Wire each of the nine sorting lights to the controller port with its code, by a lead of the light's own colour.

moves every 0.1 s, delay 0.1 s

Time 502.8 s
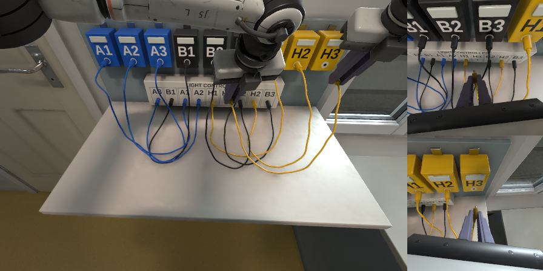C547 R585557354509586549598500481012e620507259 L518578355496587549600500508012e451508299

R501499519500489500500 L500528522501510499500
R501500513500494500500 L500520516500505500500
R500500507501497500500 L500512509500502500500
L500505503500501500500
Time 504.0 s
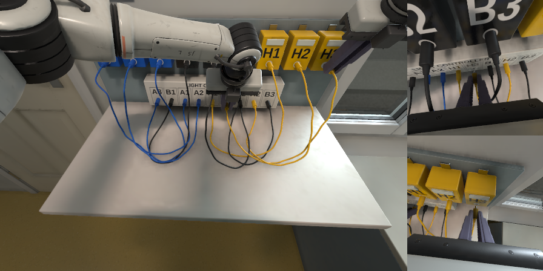C547 R585557363502587549600500495012e617508263 L518589366503587549600500495012e450516302

R501500507 L501500508
R501500510 L501500510
R501500515501500500500 L500500515502500500500
R501501521504500500500 L501501521505500500500
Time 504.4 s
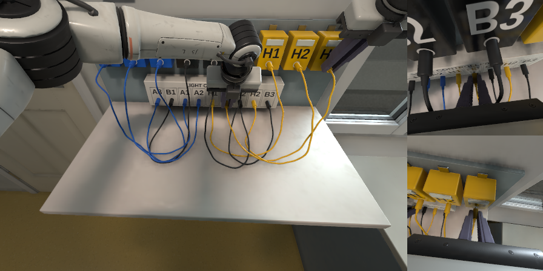C547 R585557367502588548600500496012e615508267 L519590369502587549600500495012e452518303

R501501521505500500500 L501501522
L501501520
R501501519
L501501519505501498500
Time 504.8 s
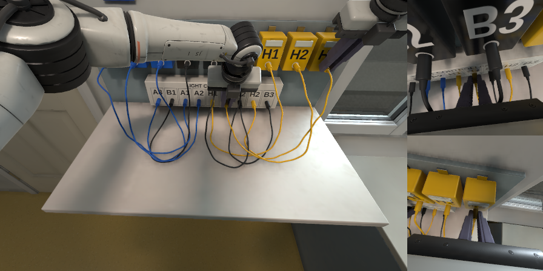C546 R585557368503588548600500495012e614509270 L519590371501587549600501496012e454519304

hold
hold
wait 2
R501501518 L501501518504500499500
R501501515505500500500 L501501515503500499500
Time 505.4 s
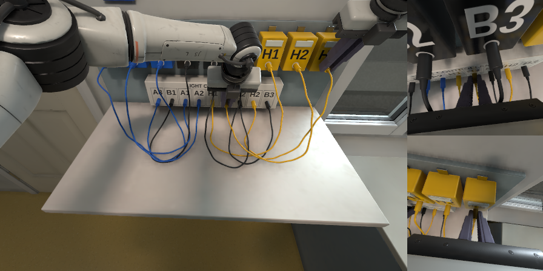C546 R585557368503588548600499495012e614509269 L519590371501587550600501496012e453519304

R501501514504500500500 L501500514
hold
hold
R500500507503500500500 L500500507502501499500
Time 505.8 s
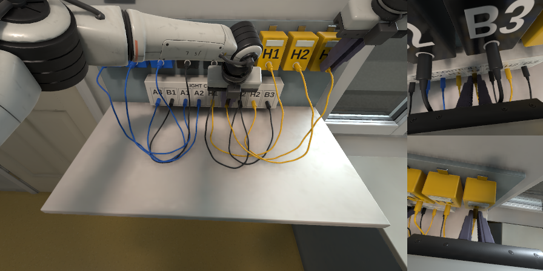C547 R585557367503588548600499495012e614509269 L519590371501587550600501496012e453519303

R500500500502500500500 L500500501501501499500
R500500499 L500500499
hold
L500500500500500500500
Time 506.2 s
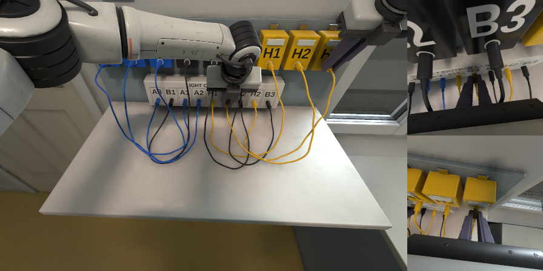C547 R585557366503587549600499495012e615509265 L519589369502587550600500495012e451517302

hold
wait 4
L500500498
hold
hold
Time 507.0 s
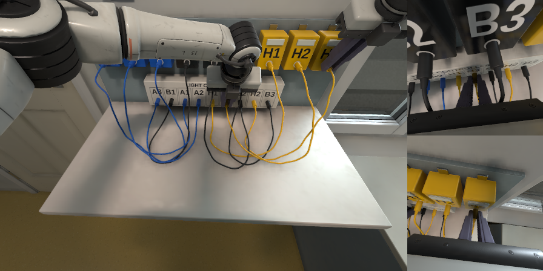C547 R585557366503587550600499495012e615509265 L519589369502586550600500495012e451517302

R500500499499500500512 L501500498499500500512
hold
hold
hold
L500500499
